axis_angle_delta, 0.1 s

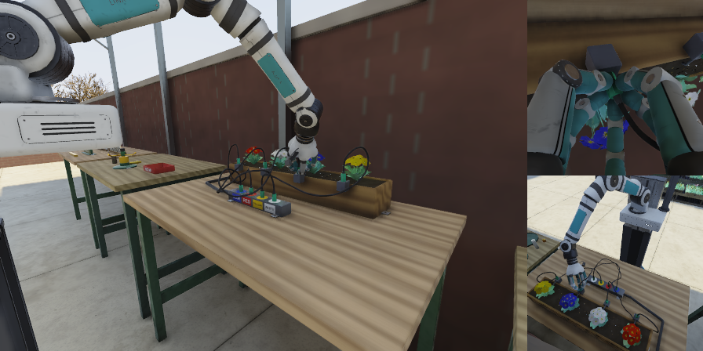R 751 -85 938, 42 47 -77, 54 55 63, 16, tips 0 -18 144, 14 -5 145, 9 12 144, -9 12 144, -14 -4 146. Base. Camera 27 -643 1119, 68 70 -22, 72 -70 -3

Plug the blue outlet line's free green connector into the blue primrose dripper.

position: -0.1 -0.2 0.1; gripper: 5.3; thumb: 0.0 -1.7 0.3; index: 1.9 -0.6 0.1; middle: 1.2 1.7 0.2; ring: -1.1 1.6 0.2; little: -1.9 -0.7 0.0
base: 0.0 0.0 0.0
